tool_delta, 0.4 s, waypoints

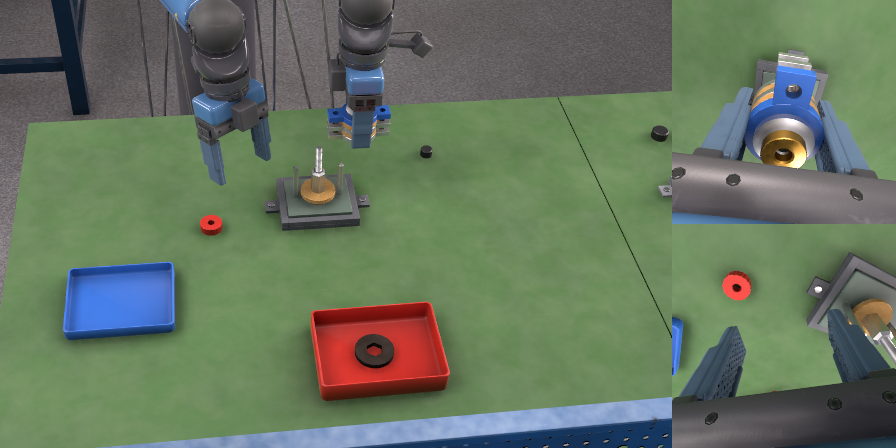R -108 948 1092, 12 99 -12, 74 -1 67, 74. L 67 914 1142, 0 100 0, 12 0 -99, 54. Base. Camera 1059, 3 70 71, 100 -4 0

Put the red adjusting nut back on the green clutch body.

R534455538505518550500 L440515501500500501490 B500500500
